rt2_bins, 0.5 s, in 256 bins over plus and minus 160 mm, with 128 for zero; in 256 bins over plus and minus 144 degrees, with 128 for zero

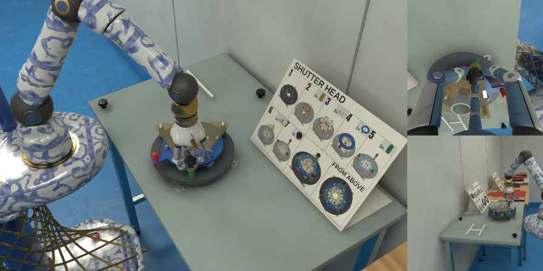R 446 -210 116, 1 0 -100, -89 46 -1, 28, tips 0 -22 146, 19 11 146, -19 11 146. Base. Camera 278 -1025 994, 18 70 -69, 96 -29 -4

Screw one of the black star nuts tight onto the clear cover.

0 128 128 128 128 128 165 188 128 119 130 138 133 131 119 133 130 128 128 128
